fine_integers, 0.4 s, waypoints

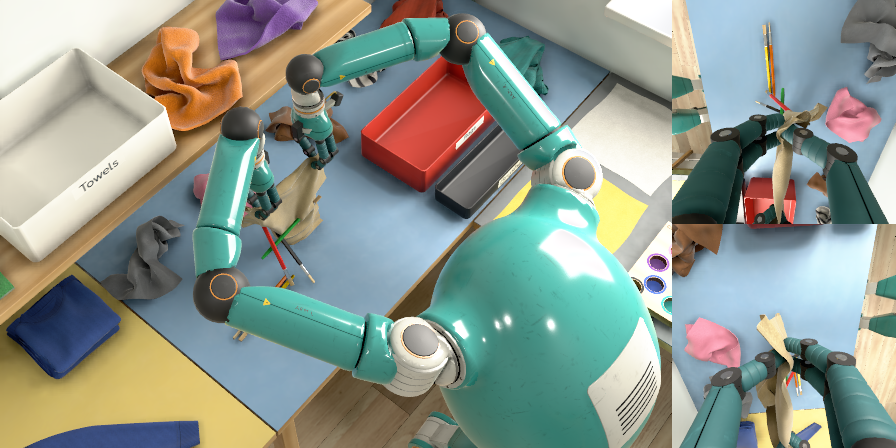R 531 -27 244, -3 0 -100, -100 1 3, 0, tips 0 -5 143, 12 6 145, -12 6 145. L 536 135 246, -2 -1 -100, 100 0 -2, 0, tips 0 5 143, 12 -8 145, -12 -8 145. Base. Camera -264 762 1614, 39 -41 -82, -76 -65 -4
53134,-2689,24436,21945,-22167,-382,0,0,-504,14315,1151,649,14495,-1152,645,14504,53586,13489,24565,-22216,-22165,296,0,0,541,14307,1152,-759,14501,-1152,-776,14544,0,0,0

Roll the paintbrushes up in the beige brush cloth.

53127,-2586,24443,21939,-22158,-362,0,0,394,13845,1152,-211,14113,-1151,-259,14095,53560,13572,24592,-22223,-22175,312,14,0,-428,13862,1151,126,14103,-1151,219,14128,0,-641,0
